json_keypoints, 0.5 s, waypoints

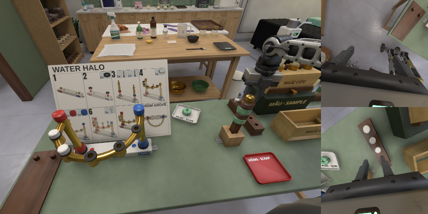R 413 -557 974, 0 0 -100, -50 -87 0, 34. L 341 454 1150, 0 0 -100, 0 -100 0, 110. Base. Head -23 41. Camera 117 -33 1344, 69 -29 -66, -39 -92 0
{"right": {"points": [412.6, -556.8, 1093.7, 426.3, -533.0, 973.7, 399.2, -580.1, 973.6]}, "left": {"points": [341.1, 454.5, 1270.0, 341.4, 389.5, 1150.0, 341.2, 519.5, 1150.0]}, "base": [0.0, 0.0, 0.000], "head": [-0.400, 0.722]}

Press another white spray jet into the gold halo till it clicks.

{"right": {"points": [411.0, -572.7, 1067.1, 425.4, -549.5, 947.2, 397.0, -595.8, 947.1]}, "left": {"points": [341.3, 454.5, 1269.8, 341.5, 389.6, 1149.8, 341.3, 519.6, 1149.9]}, "head": [-0.398, 0.722]}
